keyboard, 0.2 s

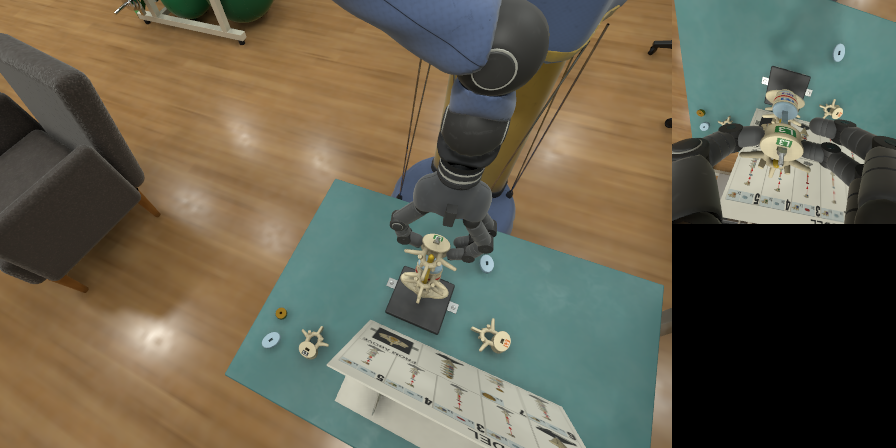R 110 605 280, -8 98 -16, 97 3 -25, 46, tips 0 -34 160, 15 39 163, -15 28 160. Base. Camera 871, -10 87 49, 99 11 0

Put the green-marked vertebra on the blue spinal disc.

> f11 s1 k5 j2 x15
